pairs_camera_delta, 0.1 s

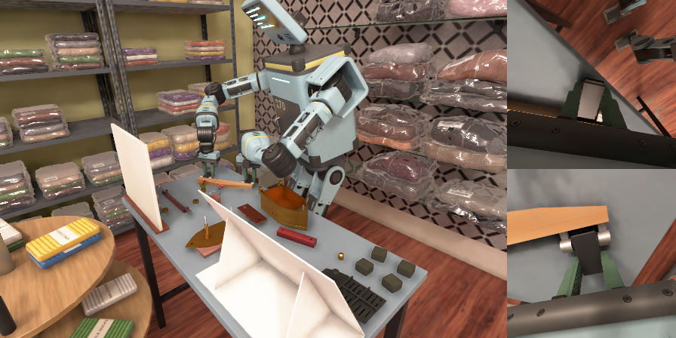R -217 26 1427, 2 91 41, -95 -11 31, 29. L -16 50 1357, 3 91 41, 95 10 -31, 29. Base. Camera 609, -3 -91 -40

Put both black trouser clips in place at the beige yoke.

R: position x=+0 y=+1 z=+0 grip=-29 | L: position x=+0 y=+0 z=+0 grip=-29 | base forward=+0 left=+0 turn_left=+0.0
